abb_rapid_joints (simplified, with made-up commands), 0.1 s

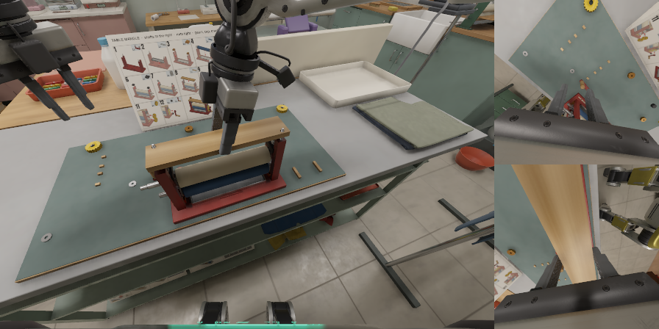R joints 117 13 -107 95 -54 67 -37, 384 51 1076, -9 24 -97, -94 -34 0, 57. L joints 101 64 -79 100 -81 110 -87, 420 330 1119, 0 0 -100, 82 -57 0, 34. Torso joints 442. Base. Head 0 50. Camera 117 0 1310, 64 0 -77, 0 -100 0
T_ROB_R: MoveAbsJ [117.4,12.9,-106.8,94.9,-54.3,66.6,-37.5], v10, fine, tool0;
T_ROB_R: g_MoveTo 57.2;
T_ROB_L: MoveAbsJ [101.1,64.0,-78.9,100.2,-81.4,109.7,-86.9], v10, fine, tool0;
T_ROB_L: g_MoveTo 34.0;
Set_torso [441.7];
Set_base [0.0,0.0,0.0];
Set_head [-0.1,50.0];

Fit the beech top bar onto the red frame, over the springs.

T_ROB_R: MoveAbsJ [116.4,12.7,-107.4,95.2,-55.3,65.6,-37.3], v80, fine, tool0;
T_ROB_R: g_MoveTo 47.2;
